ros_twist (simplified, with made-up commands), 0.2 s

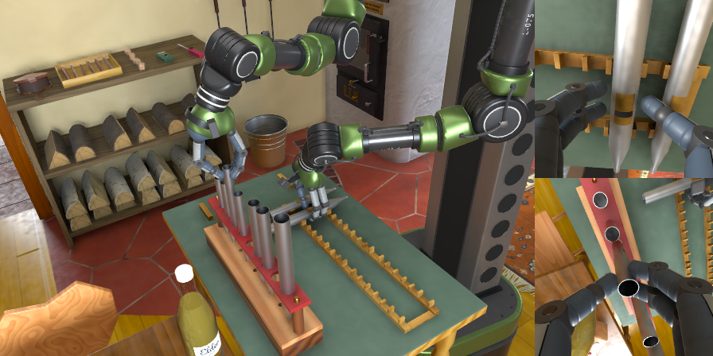R 630 96 267, -11 3 -99, -99 9 12, 8, tips 0 -13 144, 12 12 146, -12 11 146. L 415 11 35, -1 0 -100, 14 -99 0, 32, tips 0 25 145, 12 -24 147, -12 -24 147. Base. Camera 781 863 767, -24 -79 -56, -93 35 -8

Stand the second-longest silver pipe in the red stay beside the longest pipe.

right_twist: {linear: {x: -0.004, y: 0.001, z: -0.071}, angular: {x: 0.02, y: -0.01, z: 0.00}}
right_gripper: {position: 0.000}
right_thumb: {thumb_x: 0.000, thumb_y: 0.000, thumb_z: 0.000}
right_index: {index_x: 0.000, index_y: 0.000, index_z: 0.000}
right_middle: {middle_x: 0.000, middle_y: 0.000, middle_z: 0.000}
left_twist: {linear: {x: -0.001, y: 0.000, z: -0.004}, angular: {x: 0.00, y: 0.00, z: 0.00}}
left_gripper: {position: 0.024}
left_thumb: {thumb_x: 0.000, thumb_y: -0.018, thumb_z: 0.000}
left_index: {index_x: 0.000, index_y: 0.025, index_z: 0.000}
left_middle: {middle_x: 0.000, middle_y: 0.026, middle_z: 0.000}
cmd_vel: {linear: {x: 0.000, y: 0.000}, angular: {z: 0.00}}
